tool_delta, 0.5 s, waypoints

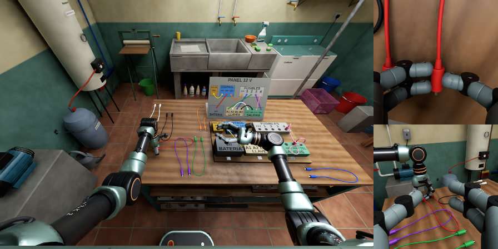R 159 516 420, -95 4 31, 31 0 95, 32, tips 0 -25 146, 12 24 147, -12 24 147. L -186 740 453, 0 100 0, 28 0 -96, 8, tips 0 14 129, 12 -10 130, -12 -11 130. Base. Head 0 48. Camera 746, 0 74 67, 100 0 0

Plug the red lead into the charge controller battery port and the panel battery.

R492500500500500500501t500500500i500500500m500500500 L584478372508525547492t500489493i500511495m500511495 B500500500
